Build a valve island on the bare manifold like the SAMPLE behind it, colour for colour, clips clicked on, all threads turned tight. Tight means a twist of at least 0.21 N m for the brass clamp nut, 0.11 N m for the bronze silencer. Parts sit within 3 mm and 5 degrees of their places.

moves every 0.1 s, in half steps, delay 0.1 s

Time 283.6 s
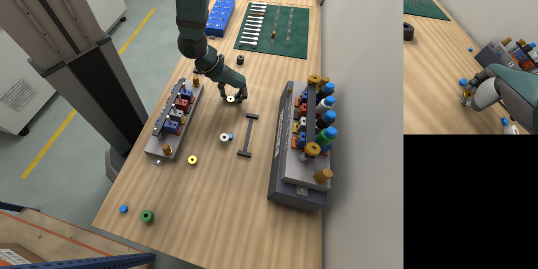C559 R522629363500600500598501483020t515528624i521563625m504565625e493488364

R490460501
R463450507m500495498
R430448516t501513496i499492497
R410448521500498500500t501514496m501494498
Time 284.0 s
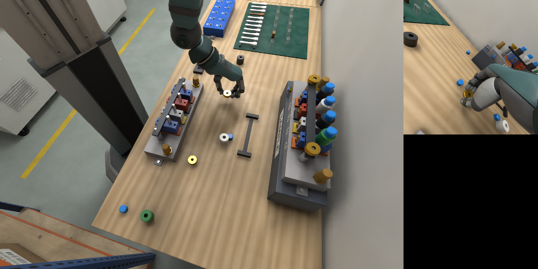C559 R514620365500600500598500483020t515528624i521563625m504565625e492479365

R404448520t501515496i499491497
R404448520
R404450520m500494498
R406454521500498502500
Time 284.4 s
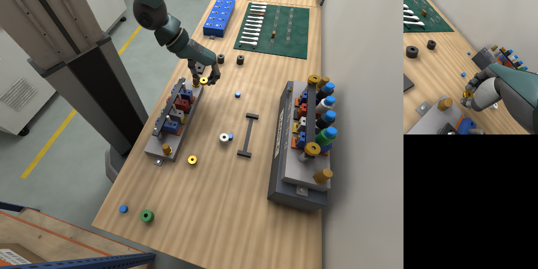C559 R494609369500600500599500484020t515529624i521563625m504565625e491472365

R412464520
R436486514
R461506510
R483510504
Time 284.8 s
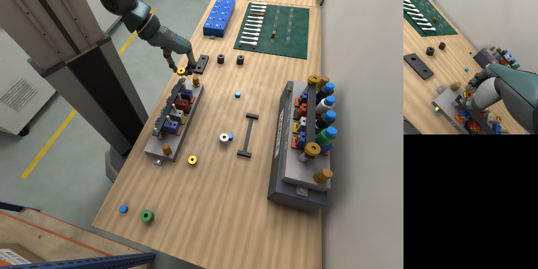C559 R480605372500600501599501484020t515529624i521563625m504565625e491473366

hold
R500500500500500500500
hold
hold
R500502500498498500500
